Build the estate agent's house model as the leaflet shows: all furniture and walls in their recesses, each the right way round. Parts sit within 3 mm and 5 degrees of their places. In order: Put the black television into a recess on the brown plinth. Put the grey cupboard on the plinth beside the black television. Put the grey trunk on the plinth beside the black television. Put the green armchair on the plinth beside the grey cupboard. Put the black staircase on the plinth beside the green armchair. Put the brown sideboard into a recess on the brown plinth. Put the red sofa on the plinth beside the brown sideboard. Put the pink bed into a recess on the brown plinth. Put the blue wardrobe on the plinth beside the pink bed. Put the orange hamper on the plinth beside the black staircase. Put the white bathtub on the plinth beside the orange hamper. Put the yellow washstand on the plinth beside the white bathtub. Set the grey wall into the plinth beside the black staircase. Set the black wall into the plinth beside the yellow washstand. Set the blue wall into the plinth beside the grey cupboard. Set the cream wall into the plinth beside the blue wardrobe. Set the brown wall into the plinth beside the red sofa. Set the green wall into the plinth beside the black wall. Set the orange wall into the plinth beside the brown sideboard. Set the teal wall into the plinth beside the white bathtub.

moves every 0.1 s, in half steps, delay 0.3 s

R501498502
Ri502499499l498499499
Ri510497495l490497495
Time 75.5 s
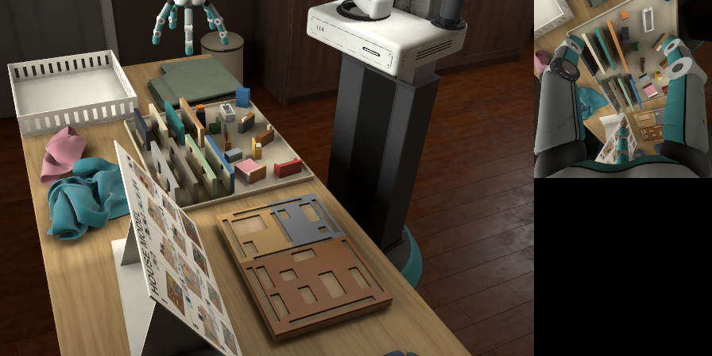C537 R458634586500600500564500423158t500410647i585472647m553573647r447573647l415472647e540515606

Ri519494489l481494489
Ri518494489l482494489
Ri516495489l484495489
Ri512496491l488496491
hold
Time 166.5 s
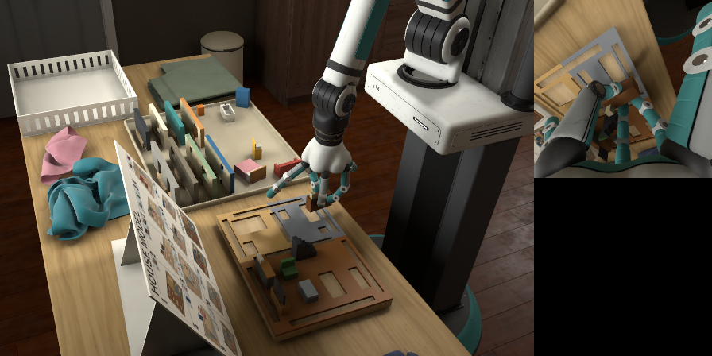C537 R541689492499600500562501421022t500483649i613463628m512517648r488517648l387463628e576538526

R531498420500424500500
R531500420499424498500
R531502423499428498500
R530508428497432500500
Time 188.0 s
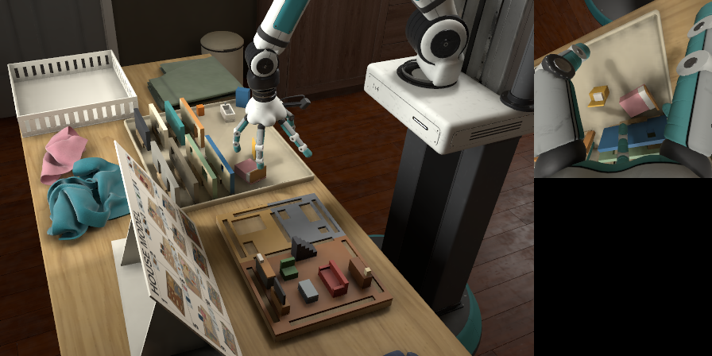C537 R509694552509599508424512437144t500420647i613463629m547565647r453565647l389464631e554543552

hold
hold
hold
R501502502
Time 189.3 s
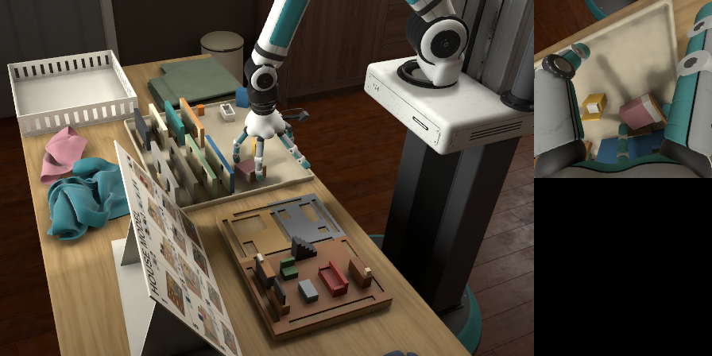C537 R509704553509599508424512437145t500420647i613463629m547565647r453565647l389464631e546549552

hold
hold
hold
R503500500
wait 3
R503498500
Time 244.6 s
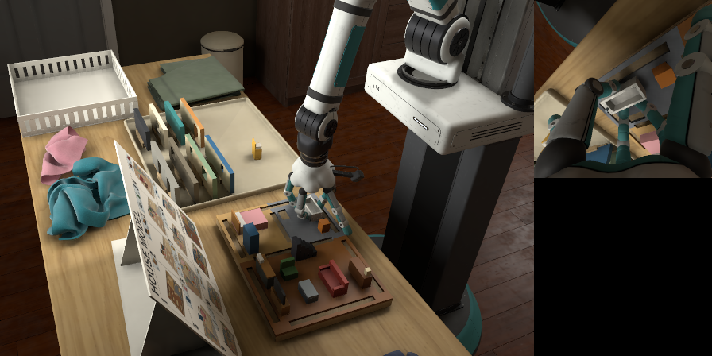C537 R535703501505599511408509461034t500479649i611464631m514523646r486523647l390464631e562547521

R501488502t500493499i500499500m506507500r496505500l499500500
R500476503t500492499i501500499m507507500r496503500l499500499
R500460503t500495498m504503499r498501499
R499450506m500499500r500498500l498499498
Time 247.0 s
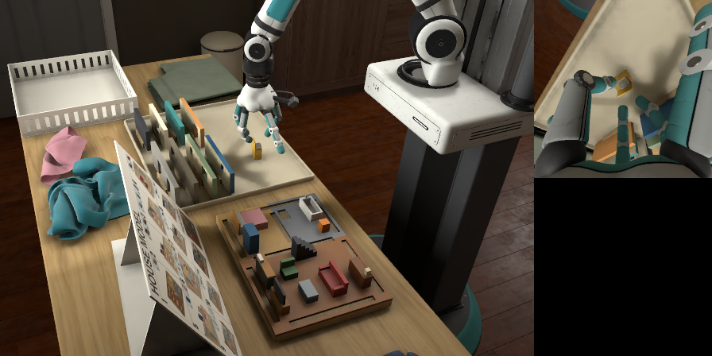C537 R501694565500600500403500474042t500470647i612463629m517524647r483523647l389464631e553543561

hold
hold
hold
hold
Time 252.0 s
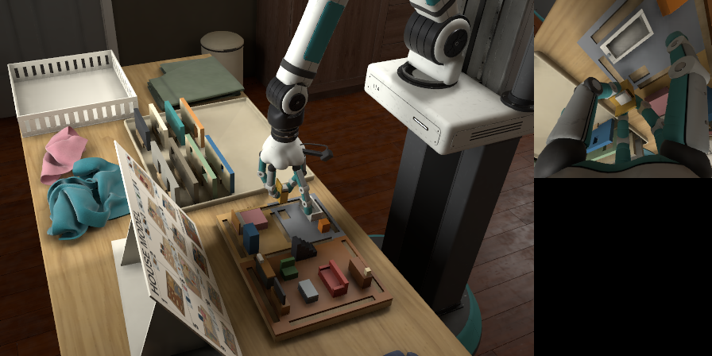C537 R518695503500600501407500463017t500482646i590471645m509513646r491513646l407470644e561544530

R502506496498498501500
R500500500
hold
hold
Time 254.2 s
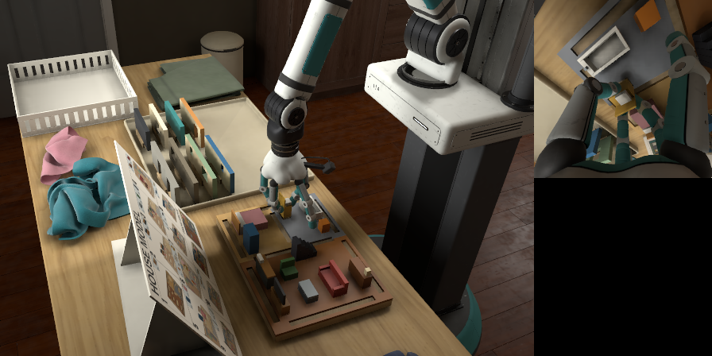C537 R518698498504600501408504461018t500482646i590471645m510513646r490513646l410471645e558547526

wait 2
R501500502m502493498r499492497
R502502503502502499500
R502502503
R501504502
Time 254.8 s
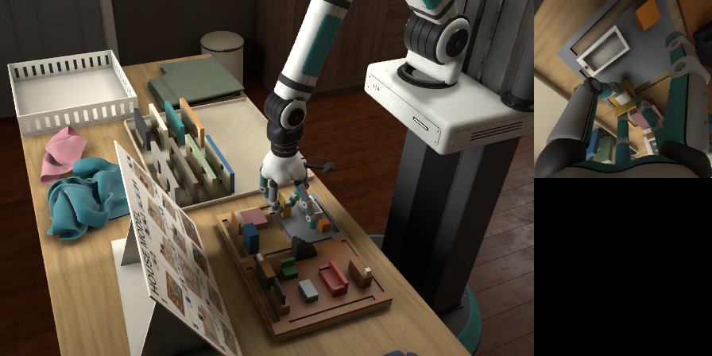C537 R518699498504600501408503461018t500482646i590471645m510513646r490513646l410471645e558547526

R500506503
R500506503
R501504502
R501502502
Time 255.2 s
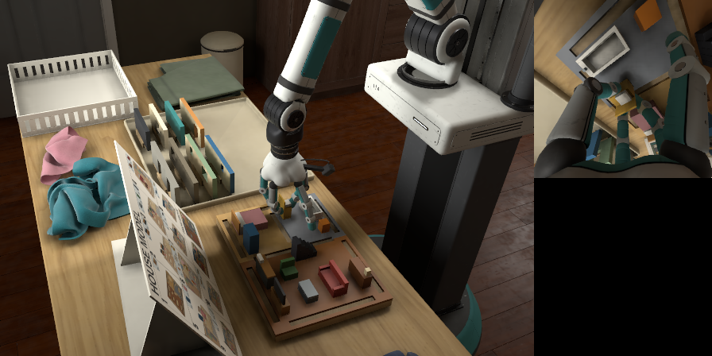C537 R518700498504600501408504462018t500482646i590471645m510513646r490513646l410471645e557548525

hold
hold
R501502502t500506497m501497499r499496499
Rt500501500m499500500r500499500
Rt500499500m500501500r500501500
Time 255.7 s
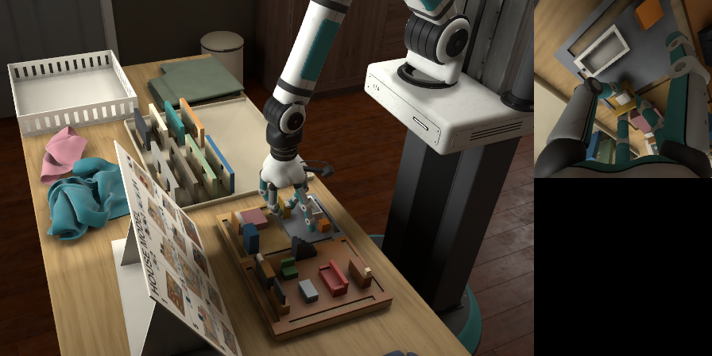C537 R518701498504600501408504462018t500481647i590471645m510513646r490513647l410471645e556549525

R502500503m501501500r499501500
R502498503t500499500m502501500
R501494502t500499500m502501500r498501500
R500486503t500495500i502500499m504504500r496504500l499500499
R498474504500502500500i512496493m503504500r496505500l489496494
R494452505500508500500i516495491l487496492
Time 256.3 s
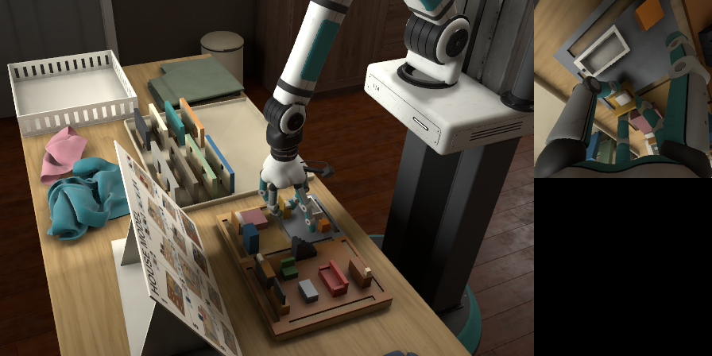C537 R518701498504600501408504462022t500479647i590471645m511515646r490514647l410471645e556548525

R486436508500518500500t500499500i515495490l483494489
R471440515498536501500t500501500i512496491l487496490
R458456521500552500500t500501500i505498496m500501501l490497492
R449476525500564500500i507498493
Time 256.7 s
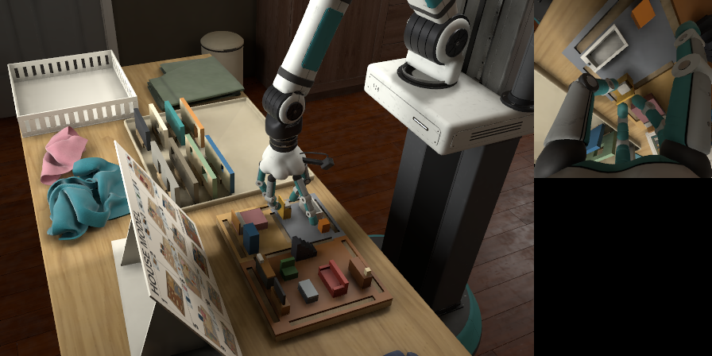C537 R517691499504600501405504468032t500475647i605466636m514519646r486519647l398467637e561543529

R443492527501572502500i504499496m500501500
R439498530501576502500
R438498531501576502500
R439498530501576502500
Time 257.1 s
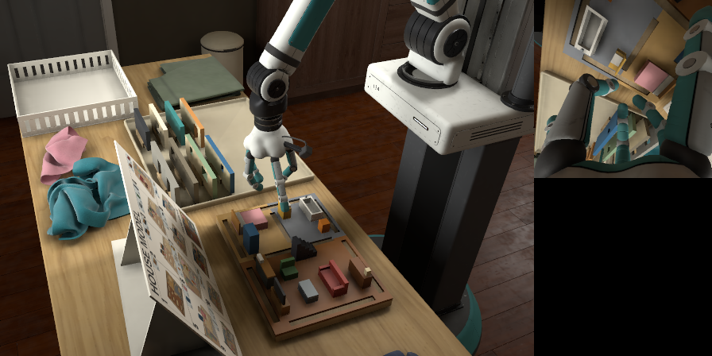C537 R506685504504600499401504515032t500476647i611464630m514520647r486519647l388464630e560543534

R438498528501576502500
R438498528500576503500
R439500530501578502500
R439498530501578502500
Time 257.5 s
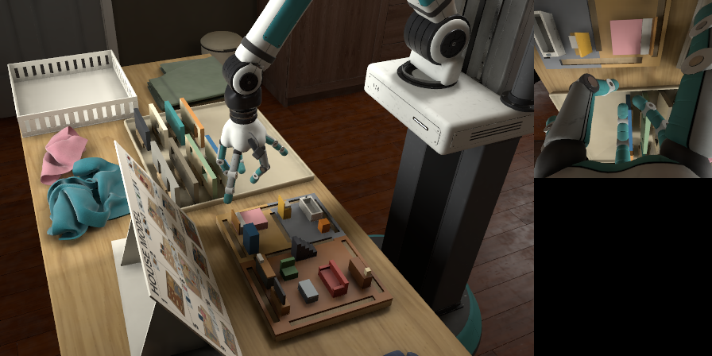C537 R492685510502600498426503567032t500476647i612464630m514520646r486519647l388464630e553546536

R438498528501576502500
R438498528501576502500
R438498528501576502500
R438498528501578502500
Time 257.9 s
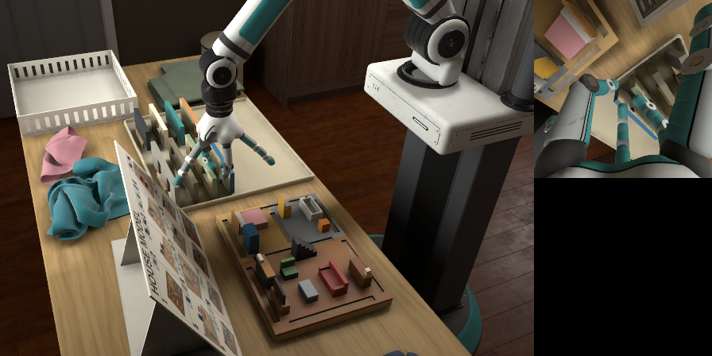C537 R478685516501600498476502597032t500476647i612464630m514520646r486519647l388464630e547551539

R440498527500578500500
R441498528500576500500
R438498528501576502500
R440498527503574500500
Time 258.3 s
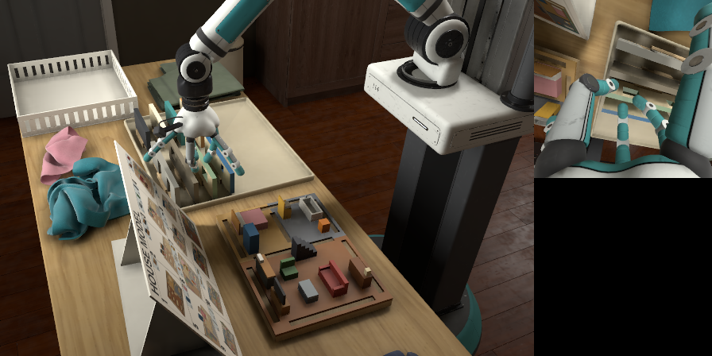C537 R464685521500600499534501594032t500476647i612464630m514520646r486519647l388464630e540557541

R446498525502568499500
R456498522500556500500
R470498516501542502500
R482498509501526502500
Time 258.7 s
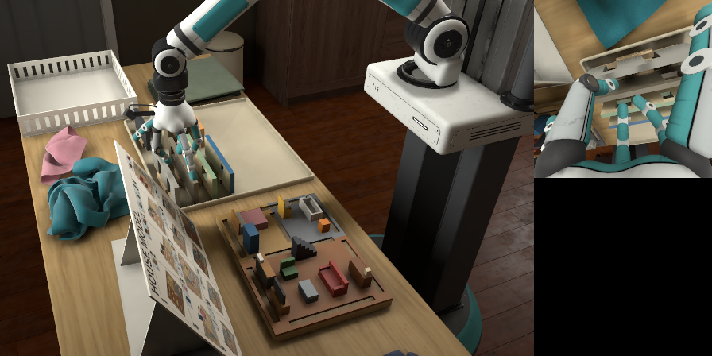C537 R450685527500600500579500562032t500476647i612464629m514520646r486519647l388464630e533565543

R491498505500512500500
hold
hold
hold
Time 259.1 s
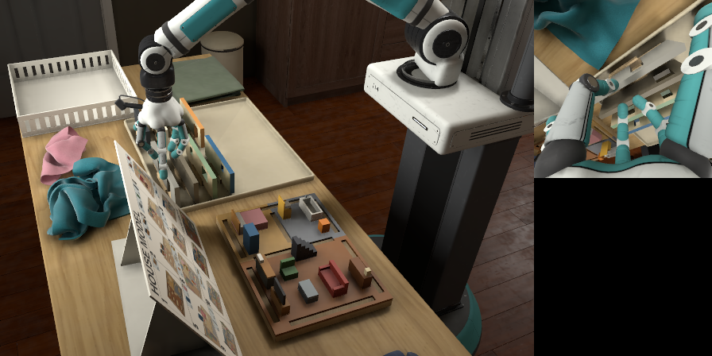C537 R445685529500600500590500543032t500476647i612464629m514520646r486519647l388464630e530568544

hold
hold
R503498500
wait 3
R503510500t500504500m498497500r502497500
R503520500t500503499m499499499r501498499
R503518500t500506497i497501503m497496498r503496498l503501503
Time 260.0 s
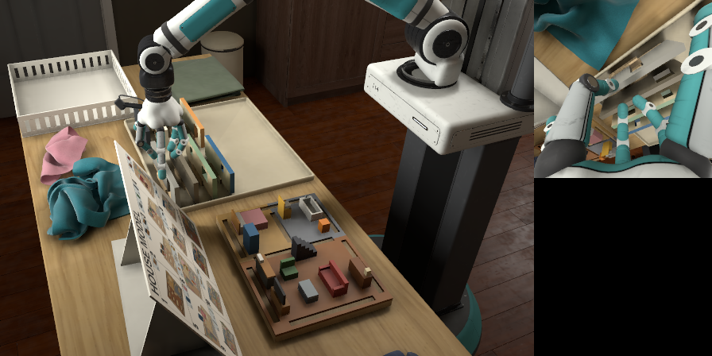C537 R445685529500600500590500543032t500476647i612464629m514520646r486519647l388464630e531568544

R500510500t500502500i501500500m499498500r502498500l499500499
R500512500500502503500t500501500m500499500r501499500l499500500
R503520500t500503499i498501502m499498499r502498499l502500502
R503524500500500500500t500499501i500500499m500499501r500500501l499499499
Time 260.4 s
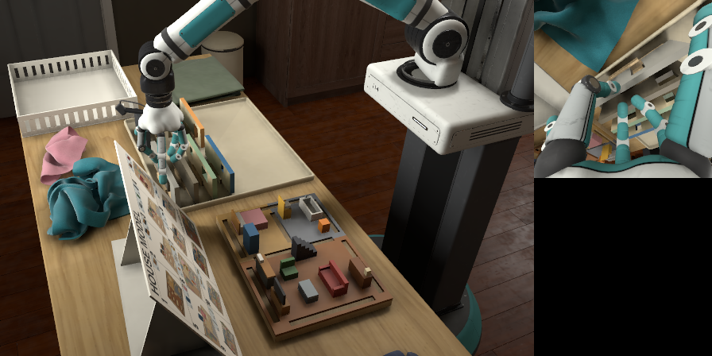C537 R445689529500600500590500543024t500481645i612464630m512517645r488516646l389464631e529570544

R503522500t500501500i501499499m499499500r501499500l501500500
R501514502t500498501i503499497m501501501r499501501l498499498
R501506502m500500501
R501502502i503499497
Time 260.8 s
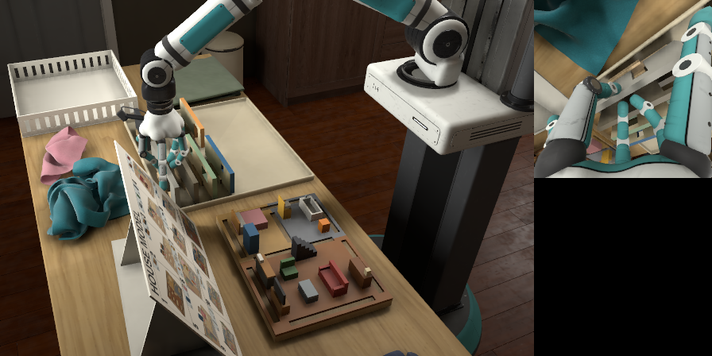C537 R446694529500600500591500542023t500481646i610465632m512516646r489516646l389464630e528573543

hold
hold
hold
Rt500503500i502499498m497497499r502497500
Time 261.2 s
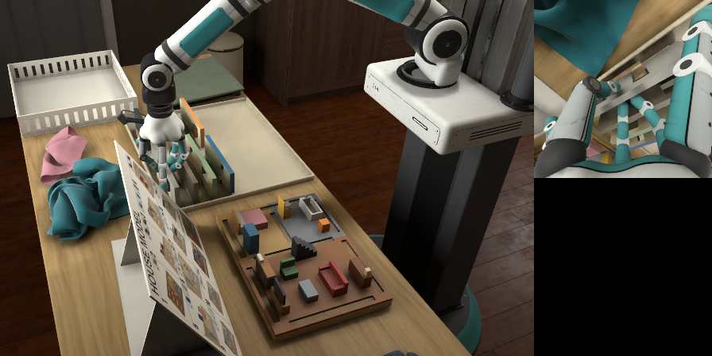C537 R446696529500600500591500542024t500480646i611464631m512516647r488516647l387463629e528573543

Rt500504500m496495499r503496500
Rt500504500r503496500
Rt500504500m497496500r503496500
Rt500504500m497496500r503496500
Rt500504500m497496500r503496500
Rt500501499m500499499r501499499
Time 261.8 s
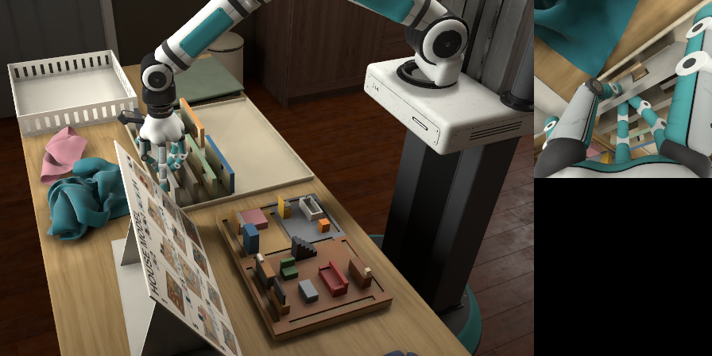C537 R446696529500600500591500542015t500484646i613463629m508512646r491513647l387463629e528573543

Rt500506496i499501501m497495496r504495496l502501502
Rt500513492i496501504m494490493r507491493l505502505
Rt500516490i493502506m492488491r508488491l506502505
R501492502i492502507l506502505
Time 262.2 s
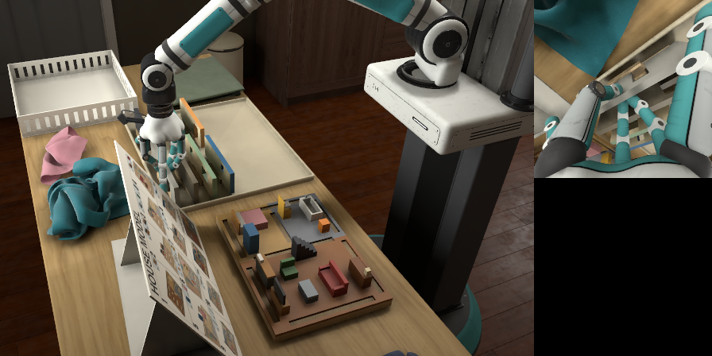C537 R446696529500600500591500542011t500486647i613463629m507511647r492511647l387463629e528573543

R501484502l506502505
R503466500i494502505l506502505
R503440500i495502504l506502505
R508418497500496500500i497501502l506502504
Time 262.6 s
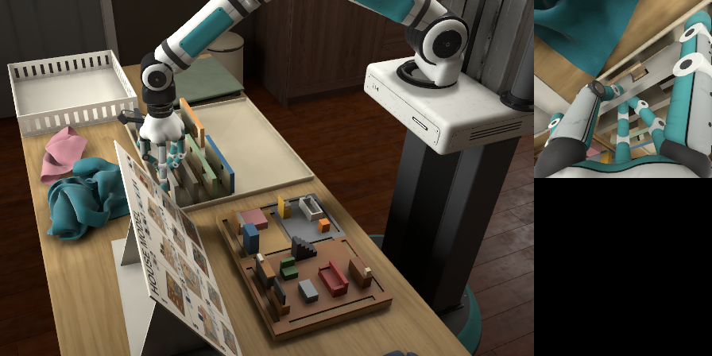C537 R446694529500600500591500542008t500487646i604466636m506510646r493510646l394465635e528573544

R517412489500490500500
R537426476500482500500
R558448460500470500500i501500499l503501502
R576470445500458500500r506489493l504502502
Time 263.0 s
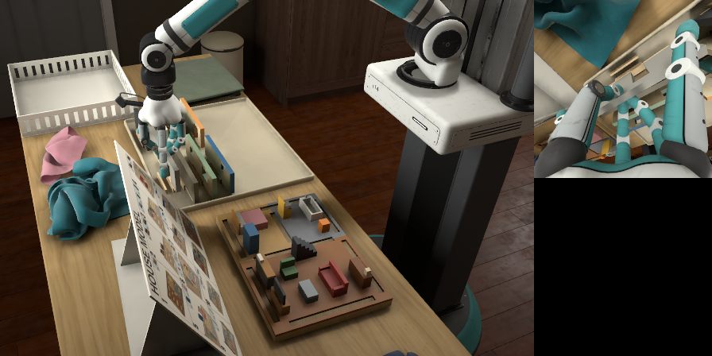C537 R447679528500600500589500545008t500487646i598468641m506510646r493510646l401468641e534563544

R591486434500450500500
R600496429500448497500
R601498428500446497500l504501502
R601498428500444500500
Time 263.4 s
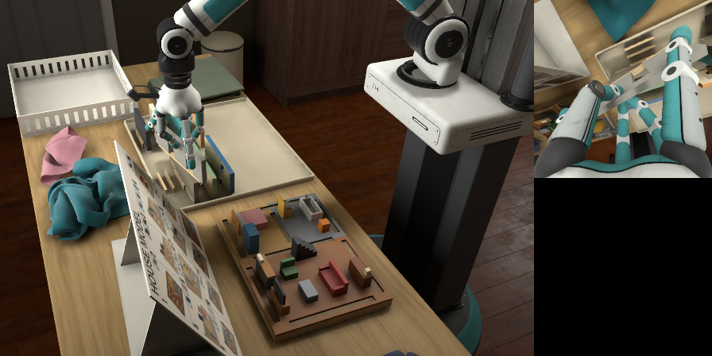C537 R463672516499600500572501570008t500487646i595469643m506510646r493510646l406470643e545552540

R601498428500444500500
R603498430499446498500m494488493l503501501
R601498428499446498500
R601498428499444498500
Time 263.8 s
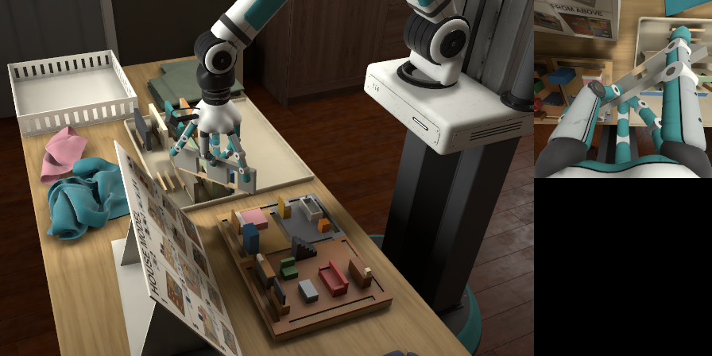C537 R485672500499600501537500593008t500487646i595469643m506510646r493510646l409470644e557544534

R601498428499444498500
R597498432499448498500
R589498438499452498500
R575502449499460498500
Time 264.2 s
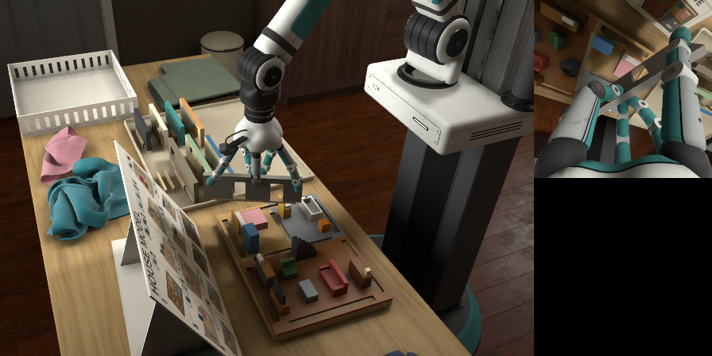C537 R508672484499600500495500600008t500487646i595469643m507510646r493510646l411471645e568540529

R553512464499472498500
R531516478499482498500
R515516490
R506510498500498500500
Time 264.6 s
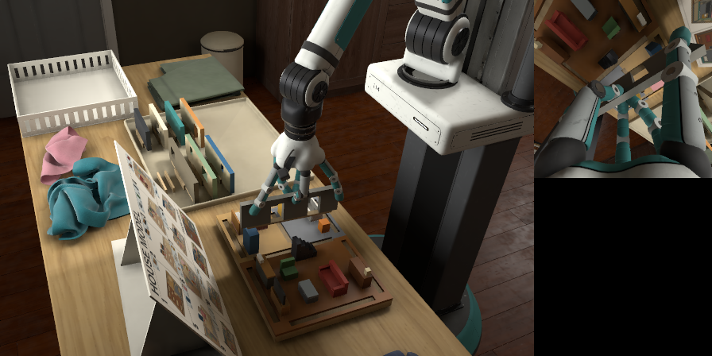C537 R524673472499600500465500594008t500487646i595469643m507510646r493510646l411471645e574539525

hold
hold
R501498504497500500500
hold
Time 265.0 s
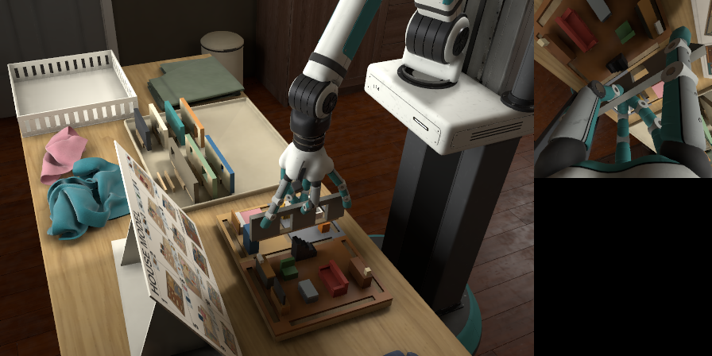C537 R526676470500600501462499592008t500487646i595469643m507510646r493510646l411471645e574540523

hold
hold
hold
hold
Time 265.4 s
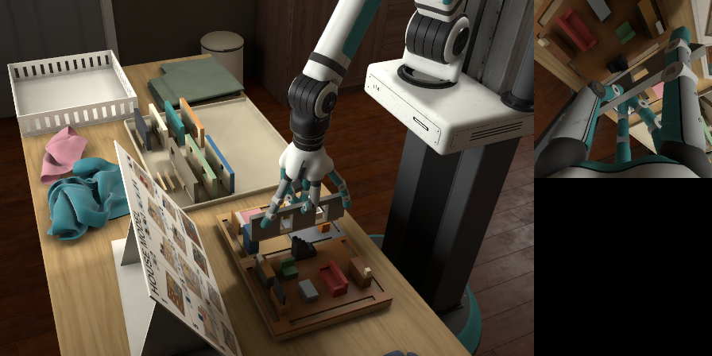C537 R526676471500600499462500592008t500487646i595469643m507510646r493510646l411471645e574540524

R500496503
hold
Rm494487492r505488493
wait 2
R501500504500500503500
R502502506498500504500
R504502505498502504500
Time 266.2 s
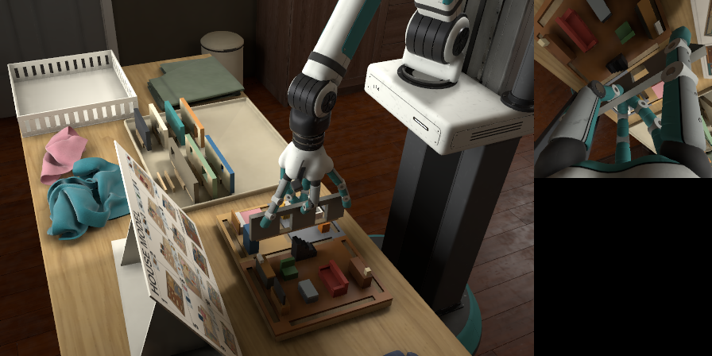C537 R526676471500600499462500592008t500487646i595469643m506509646r493509646l411471645e574540524

R502502503
R501504504
R501510504
R501522504
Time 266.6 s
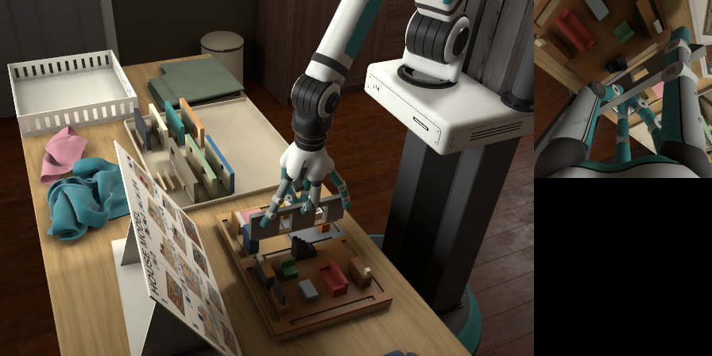C537 R526677471497600499462500593008t500487646i595469643m506509646r493509646l411471645e574539524

R501532502
R501534502
R501534502
R500528503
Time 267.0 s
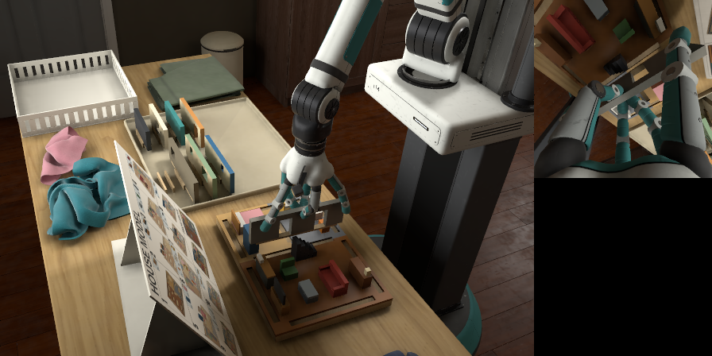C537 R526682471497600499462500593008t500487646i595469643m506509646r493509646l411471645e572541521

R500522503
R501514502
R502506503498500501500
R501500502
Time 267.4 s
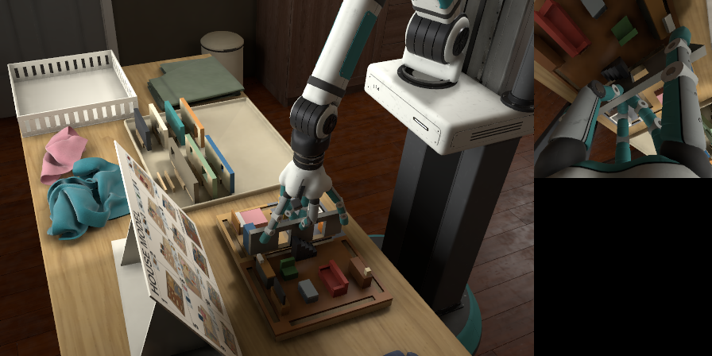C537 R526689471497600499462500593008t500487646i595469643m506509646r493509646l411471645e569544518

hold
hold
R500498503
R500500503
hold
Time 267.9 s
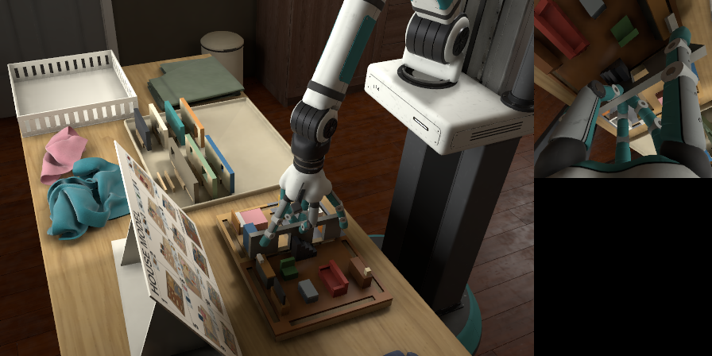C537 R526690471497600498462500593008t500487646i595469643m506509646r493509646l411471645e569545518

hold
hold
R502496503498498504500
R502494503497498505500
hold
